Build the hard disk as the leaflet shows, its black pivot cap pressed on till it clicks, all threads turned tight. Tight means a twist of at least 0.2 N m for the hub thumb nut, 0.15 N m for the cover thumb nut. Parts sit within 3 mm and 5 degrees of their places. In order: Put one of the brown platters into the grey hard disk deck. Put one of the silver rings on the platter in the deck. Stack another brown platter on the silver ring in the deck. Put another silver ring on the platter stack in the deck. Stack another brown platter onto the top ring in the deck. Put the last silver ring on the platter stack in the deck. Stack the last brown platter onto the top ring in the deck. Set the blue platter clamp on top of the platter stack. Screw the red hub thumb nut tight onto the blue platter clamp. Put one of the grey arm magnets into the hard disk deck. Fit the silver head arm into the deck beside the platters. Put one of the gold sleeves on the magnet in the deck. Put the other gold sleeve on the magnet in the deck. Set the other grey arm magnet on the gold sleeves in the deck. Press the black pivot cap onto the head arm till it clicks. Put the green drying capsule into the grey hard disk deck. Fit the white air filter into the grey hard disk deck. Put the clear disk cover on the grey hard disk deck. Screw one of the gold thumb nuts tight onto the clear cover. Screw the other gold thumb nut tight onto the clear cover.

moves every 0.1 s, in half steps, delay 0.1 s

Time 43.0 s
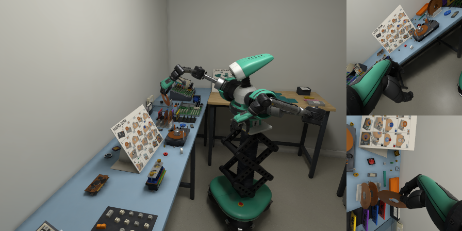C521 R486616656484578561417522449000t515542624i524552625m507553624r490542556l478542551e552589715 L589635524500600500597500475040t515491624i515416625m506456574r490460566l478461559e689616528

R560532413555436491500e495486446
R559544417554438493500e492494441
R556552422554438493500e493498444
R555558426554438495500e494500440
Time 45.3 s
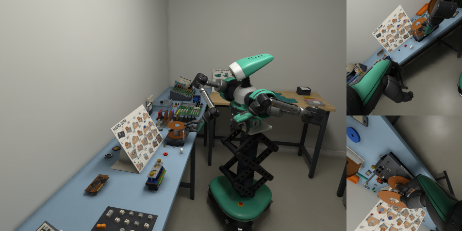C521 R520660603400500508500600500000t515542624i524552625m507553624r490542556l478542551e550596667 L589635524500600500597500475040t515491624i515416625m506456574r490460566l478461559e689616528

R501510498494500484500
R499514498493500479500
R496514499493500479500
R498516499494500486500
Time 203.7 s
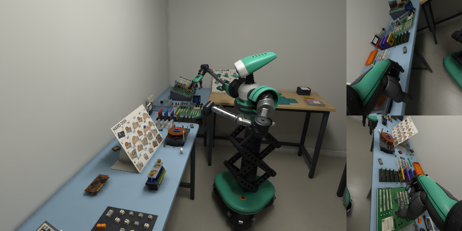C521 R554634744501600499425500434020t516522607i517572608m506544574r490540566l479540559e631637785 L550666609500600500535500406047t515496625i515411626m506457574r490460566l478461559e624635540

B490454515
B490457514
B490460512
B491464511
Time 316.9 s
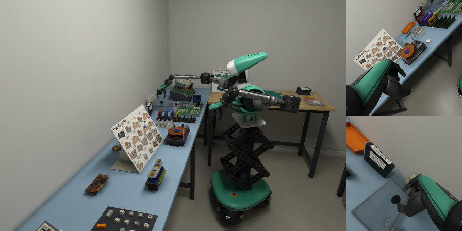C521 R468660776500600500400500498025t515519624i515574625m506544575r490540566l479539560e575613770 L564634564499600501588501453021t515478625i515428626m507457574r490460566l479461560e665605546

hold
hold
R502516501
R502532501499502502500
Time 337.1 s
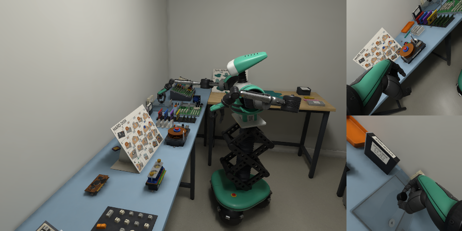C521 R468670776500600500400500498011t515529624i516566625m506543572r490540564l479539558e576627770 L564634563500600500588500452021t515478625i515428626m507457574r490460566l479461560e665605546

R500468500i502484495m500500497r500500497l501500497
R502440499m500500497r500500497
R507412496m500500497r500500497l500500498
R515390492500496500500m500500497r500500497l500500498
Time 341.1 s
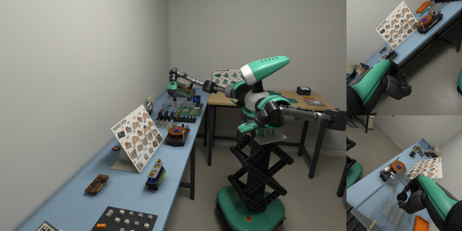C521 R501631668501600500492500400011t515529624i515566625m506545562r490542556l478542551e574618705 L588634487500600501594500466021t515478625i515428626m507457574r490460566l479461560e689605488

B499557518
B499554517
B499551516
B499546515
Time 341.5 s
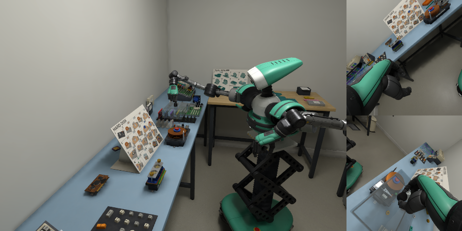C521 R503631636501600500497500400011t515529624i515566625m506545562r490542556l478542551e574618676 L599635460500600501596500471021t515478625i515428626m507457574r490460566l479461560e700605466

B499541513
B499535511
B499528509
B500521507
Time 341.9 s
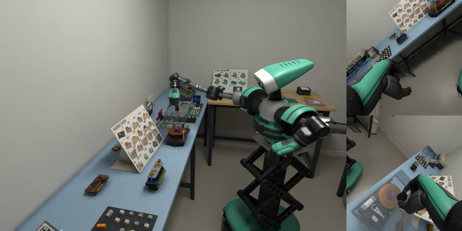C521 R505631613501600500501500400011t515529624i515566625m506545562r490542556l478542551e574618655 L608635441500600501597500474021t515478625i515428626m507457574r490460566l479461560e709605450

B500514504
B500508502
hold
hold
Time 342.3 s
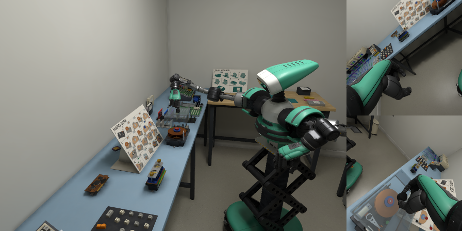C521 R506631607501600500502500400011t515529624i515566625m506545562r490542556l478542551e575618648 L610635436500600501597500476021t515478625i515428626m507457574r490460566l479461560e712605445

hold
hold
hold
R501508504
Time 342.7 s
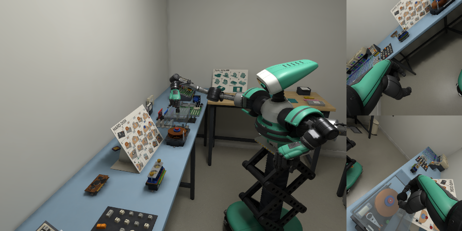C521 R506631607501600500502500400011t515529624i515566625m506545562r490542556l478542551e575618648 L610634436500600500597500476021t515478625i515428626m507457574r490460566l479461560e712605445

R501520513
R499526518
R498524520
R499518512502500501500
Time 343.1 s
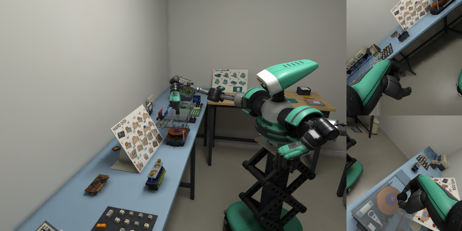C521 R506636610501600500502500400011t515529624i515566625m506545562r490542556l478542551e576619649 L610634436500600501597500476021t515478625i515428626m507457574r490460566l479461560e712605445

R501510502
R501504498
hold
hold
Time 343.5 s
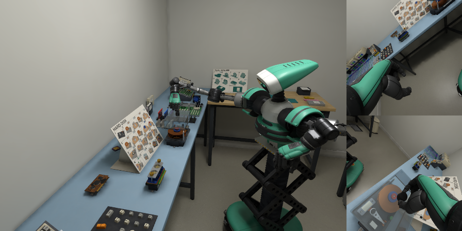C521 R506638611500600501502501400011t515529624i515566625m506545562r490542556l478542551e577621650 L610634436500600501597500476021t515478625i515428626m507457574r490460566l479461560e712605445

hold
hold
hold
hold
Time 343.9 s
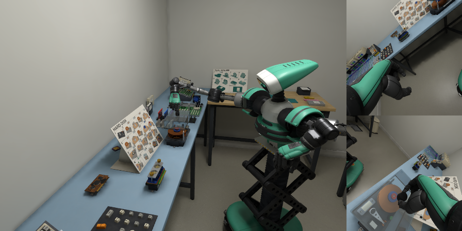C521 R506638611500600501502501400011t515529624i515566625m506545562r490542556l478542551e577621650 L610634436500600500597500476021t515478625i515428626m507457574r490460566l479461560e712605445

R502500501
R503504503498500499500
R503506503
R504508501498500501500
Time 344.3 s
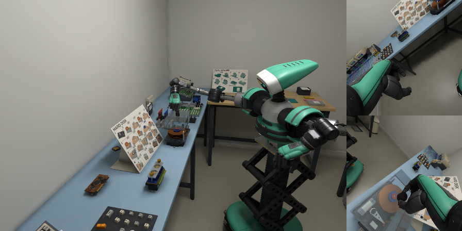C521 R506639611501600500502500400011t515529624i515566625m506545562r490542556l478542551e577621650 L610634436500600501597500476021t515478625i515428626m507457574r490460566l479461560e712605445

R502508501
R502508501
R500508500
R500508500
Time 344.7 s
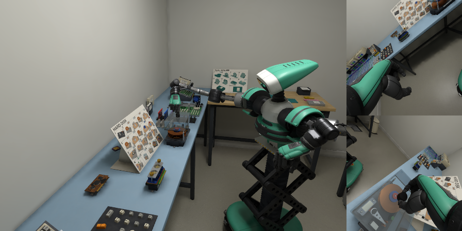C521 R506642611500600499502499400011t515529624i515566625m506545562r490542556l478542551e578622651 L610634436500600501597500476021t515478625i515428626m507457574r490460566l479461560e712605445

R500508500
R502508499
R502510499
R502508501
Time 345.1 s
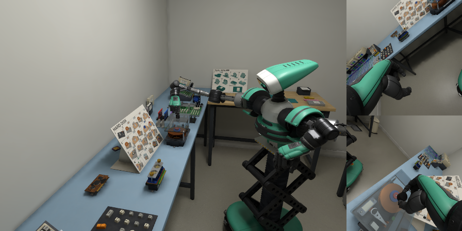C521 R506644611500600499502499400011t515529624i515566625m506545562r490542556l478542551e578623652 L610634436500600501597500476021t515478625i515428626m507457574r490460566l479461560e712605445

R500508500
R500508500
R500508500
R502508501
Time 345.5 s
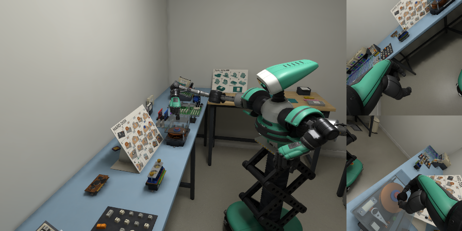C521 R506646611500600499502499400011t515529624i515566625m506545562r490542556l478542551e579624652 L610634436500600501597500476021t515478625i515428626m507457574r490460566l479461560e712605445

R502508501
R502508501
R500508500
R500510500
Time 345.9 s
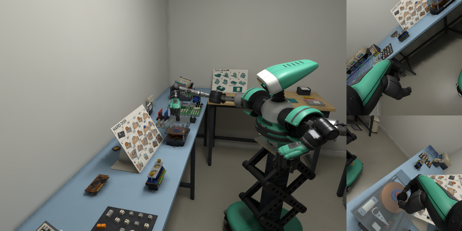C521 R506649611500600499502499400011t515529624i515566625m506545562r490542556l478542551e579625653 L610634436500600501597500476021t515478625i515428626m507457574r490460566l479461560e712605445

R500510500
R502508501
R502508501
R501508498
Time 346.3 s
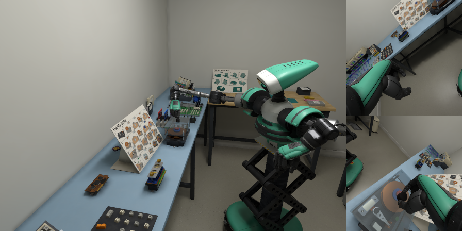C521 R506651611500600499502499400011t515529624i515566625m506545562r490542556l478542551e580626653 L610634436500600501597500476021t515478625i515428626m507457574r490460566l479461560e712605445

R501508498
R501508498
R502508501
R502508501
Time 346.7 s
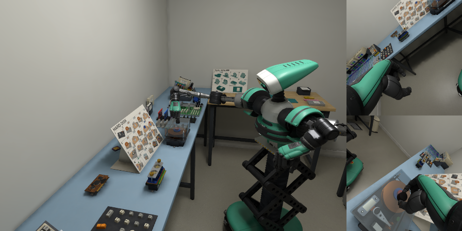C521 R506654611500600499502499400011t515529624i515566625m506545562r490542556l478542551e580626653 L610634436500600501597500476021t515478625i515428626m507457574r490460566l479461560e712605445

R500506500
hold
hold
hold
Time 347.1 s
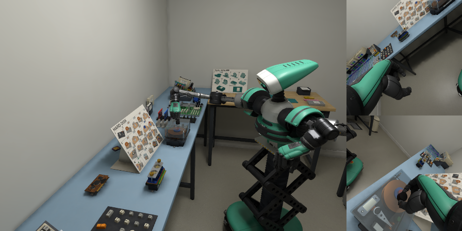C521 R506655611500600499502499400011t515529624i515566625m506545562r490542556l478542551e580627654 L610634436500600500597500476021t515478625i515428626m507457574r490460566l479461560e712605445

hold
hold
R502498501
R502500501
R500502500
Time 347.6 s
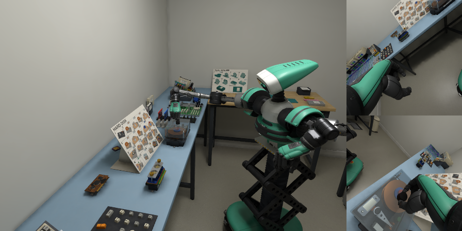C521 R506655611500600499502499400011t515529624i515566625m506545562r490542556l478542551e580627654 L610634436500600501597500476021t515478625i515428626m507457574r490460566l479461560e712605445

R500502500501502498500
R500504500
R502504501500500500500
R502504501
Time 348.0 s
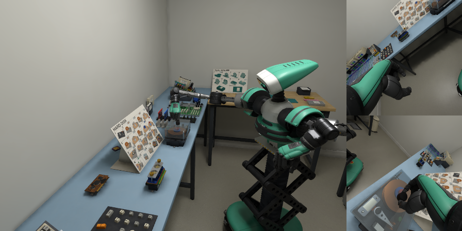C521 R506656611501600499501499400011t515529624i515566625m506545562r490542556l478542551e580627654 L610634436500600501597500476021t515478625i515428626m507457574r490460566l479461560e712605445

R502504501
R500506500
R500508500
R500506500
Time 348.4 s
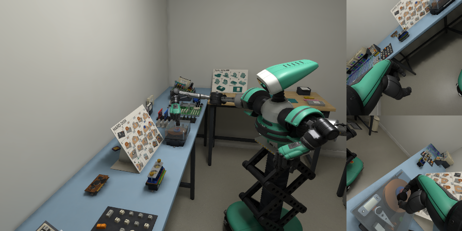C521 R506658611501600499501499400011t515529624i515566625m506545562r490542556l478542551e581628654 L610634436500600501597500476021t515478625i515428626m507457574r490460566l479461560e712605445

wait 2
R500502500t501508498i501492498
Rt501500500i500499500
Rt500499500i500501500
Rt500499500i500502500
R500500500t500498500i500502500
Rt500497500i500503500
Rt500492500i500506500m500499504r500500503l500499503
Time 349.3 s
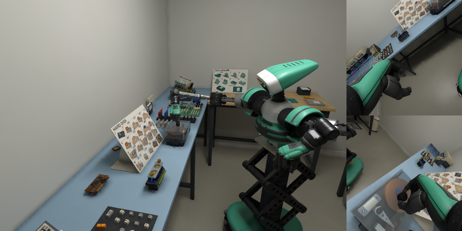C521 R506659611501600499501499400015t515527624i515568625m506545562r490542556l478542551e581628654 L610634436500600501597500476021t515478625i515428626m507457574r490460566l479461560e712605445

Rm500498507r500499504
Rm500499508r500498508l501498506
Rm500500507l500499503
Rm500500505l500500503
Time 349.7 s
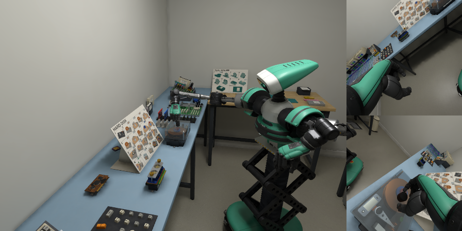C521 R506659611501600499501499400024t515520624i515574625m506543569r490541560l478541554e581628654 L610634436500600501597500476021t515478625i515428626m507457574r490460566l479461560e712605445

Rm500500502r500500502l500500502
Rm500500502r500500502
R500498500
R500490500l501500501
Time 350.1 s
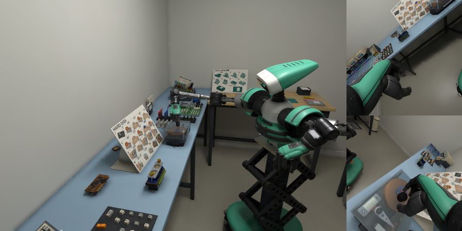C521 R506659611501600499501499400025t515519624i515574625m506543574r490540565l478540558e581628654 L610634436500600501597500476021t515478625i515428626m507457574r490460566l479461560e712605445

R500476500
R500468500
R502466501l500499501e496482499
R502474501
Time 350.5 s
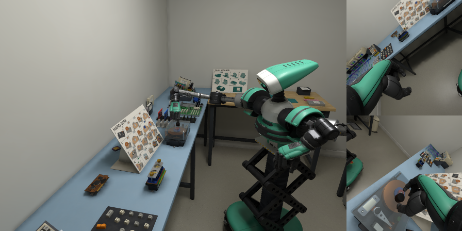C521 R506654611501600499501499400025t515519624i515575625m506543574r490540566l479540559e580627653 L610634436500600501597500476021t515478625i515428626m507457574r490460566l479461560e712605445

R500486500
hold
hold
hold
Ri500501501
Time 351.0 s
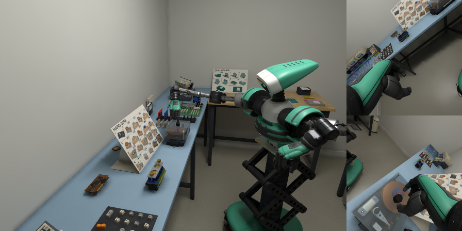C521 R506651611501600499501499400025t515519624i515575625m506543574r490540566l479539560e580625653 L610634436500600501597500476021t515478625i515428626m507457574r490460566l479461560e712605445

Rt500493502i500509502
Rt500482501i500520501
Rt500474499i500524499
Rt501476497i501521496
hold
